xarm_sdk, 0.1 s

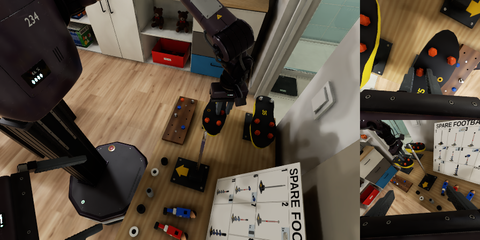R 370 -241 334, 53 64 -56, 56 -76 -33, 110. L 597 164 151, 1 0 -100, -96 -29 -1, 24. Base. Camera 551 -282 669, -15 57 -81, 97 25 0
right.set_servo_cartesian([370.0, -241.2, 334.1, -149.8, -49.7, 12.7])
right.set_gripper_position(850)
left.set_servo_cartesian([597.2, 163.7, 150.6, -179.3, -0.3, -73.3])
left.set_gripper_position(187)
base.move(0.0, 0.0, 0.0)

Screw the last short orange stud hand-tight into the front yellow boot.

right.set_servo_cartesian([369.9, -241.2, 334.2, -149.9, -49.7, 12.8])
left.set_servo_cartesian([589.4, 169.2, 167.8, -175.8, -3.3, -62.1])
